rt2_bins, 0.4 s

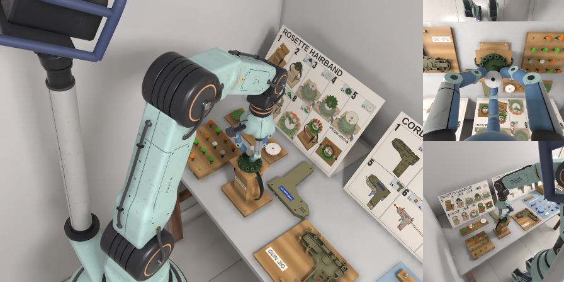R 372 115 1018, -11 -2 -99, 49 87 -7, 26, tips 0 -22 146, 19 11 146, -16 10 145. Base. Camera -145 -451 1959, 36 53 -76, 83 -56 0

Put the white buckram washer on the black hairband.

0 127 129 124 125 155 128 214 128 128 128 128 128 128 128 128 128 128 128 128
